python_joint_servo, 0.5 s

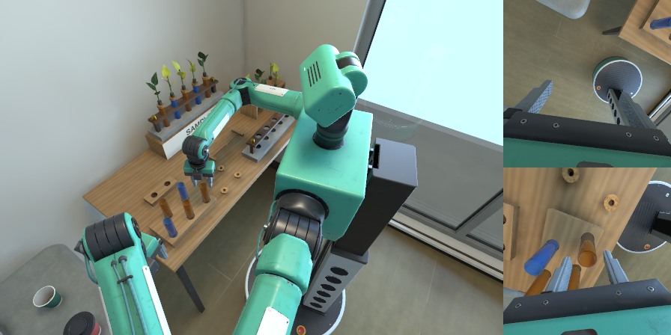R joints 80 21 -91 109 -101 89 -19, 483 -4 1003, 1 0 -100, -96 -29 -1, 52. L joints 5 91 20 129 107 -108 42, 365 434 1222, 0 0 -100, 0 -100 0, 110. Torso joints 731. Base. Camera 66 548 1852, 23 -62 -75, -94 -35 0
right.servo_j([1.391, 0.369, -1.582, 1.899, -1.766, 1.550, -0.328])
right.gripper.move(0.052)
left.servo_j([0.093, 1.594, 0.345, 2.245, 1.873, -1.891, 0.727])
left.gripper.move(0.110)
torso.move(0.731)
base.move(0.000, 0.000, 0.000)

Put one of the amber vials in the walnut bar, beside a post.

right.servo_j([1.353, 0.367, -1.613, 1.883, -1.811, 1.518, -0.334])
right.gripper.move(0.012)
left.servo_j([0.093, 1.593, 0.345, 2.245, 1.872, -1.892, 0.727])
